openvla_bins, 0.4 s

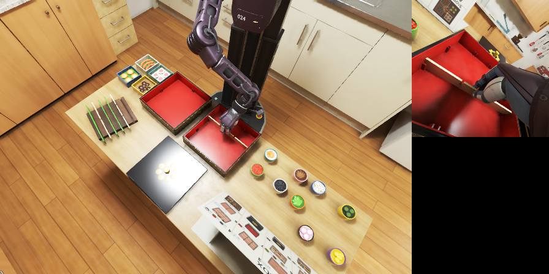R 94 -25 951, -8 50 86, -75 54 -38, 0, tips 13 32 105, 21 44 106, 6 46 105, -8 35 50, -18 34 45. Base. Camera 879, 2 -46 -89

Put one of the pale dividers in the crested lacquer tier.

128 131 134 130 129 129 0 128 128 128 128 128 128 128 128 128 128 128 128 128 128 128 128 128 128
